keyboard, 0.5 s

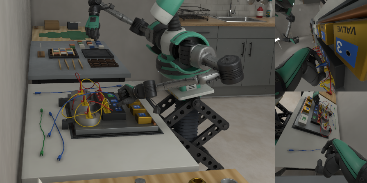R -217 414 2361, 9 98 19, -12 20 -97, 12, tips 18 28 107, 18 66 108, 6 44 75, -10 40 66, -21 39 60. L -74 593 1762, -84 53 12, -12 3 -99, 1, tips 18 -34 106, 19 -56 108, 7 -45 64, -10 -43 57, -22 -41 52. Base. Camera 680, 1 29 96, 100 -4 0

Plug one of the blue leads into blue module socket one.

L> f2 x1 thumb 0 -3 -1 index 0 4 -2
